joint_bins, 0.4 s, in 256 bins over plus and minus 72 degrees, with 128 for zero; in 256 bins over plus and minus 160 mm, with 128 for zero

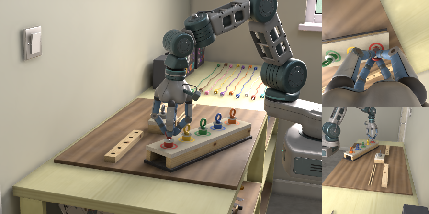R joints 28 -77 25 93 7 61 32, 500 219 120, 6 -2 -100, 98 18 5, 7, tips 0 -13 157, 15 0 156, 0 13 156, -15 0 156. Torso joints 564. Base. Camera 112 1625 614, 27 -92 -28, -96 -29 3

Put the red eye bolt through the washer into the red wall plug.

126 129 132 122 129 135 204 0 127 128 128 128 128 128 128 128 128 128 128 128 128 128 128 128
